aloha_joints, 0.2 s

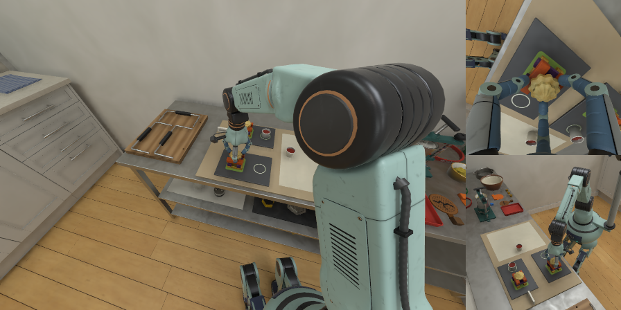R joints -14 21 88 -3 61 30, 495 122 88, -1 0 -100, 97 -26 0, 54, tips 0 -34 147, 31 18 146, -30 17 146. Torso joints 153. Base. Camera 60 199 581, 66 -9 -75, -14 -99 0
[-0.244, 0.361, 1.537, -0.054, 1.058, 0.529, 0.38, 0.000, -0.034, 0.147, 0.031, 0.018, 0.146, -0.030, 0.017, 0.146, 0.153, 0.000, 0.000, 0.000]

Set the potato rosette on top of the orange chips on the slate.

[-0.245, 0.362, 1.536, -0.055, 1.059, 0.529, 0.46, 0.000, -0.038, 0.146, 0.038, 0.021, 0.146, -0.035, 0.020, 0.146, 0.153, 0.000, 0.000, 0.000]
